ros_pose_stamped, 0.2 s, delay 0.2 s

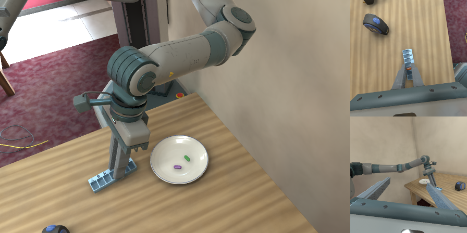R 621 -35 240, -19 98 -7, 94 16 -31, 128. L 769 318 30, 24 -21 -95, -66 -75 0, 18. Camera 1051 568 575, -64 -23 -74, -30 95 -4
right_pose: {position: {x: 0.6212, y: -0.0348, z: 0.2397}, orientation: {x: -0.547, y: -0.485, z: -0.344, w: 0.588}}
right_gripper: {position: 0.1280}
left_pose: {position: {x: 0.7692, y: 0.3184, z: 0.0298}, orientation: {x: 0.922, y: -0.351, z: 0.151, w: 0.055}}
left_gripper: {position: 0.0182}

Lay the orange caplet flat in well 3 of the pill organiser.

right_pose: {position: {x: 0.6211, y: -0.0348, z: 0.2398}, orientation: {x: -0.547, y: -0.486, z: -0.345, w: 0.588}}
left_pose: {position: {x: 0.7687, y: 0.3184, z: 0.0288}, orientation: {x: 0.922, y: -0.351, z: 0.152, w: 0.056}}
left_gripper: {position: 0.0442}
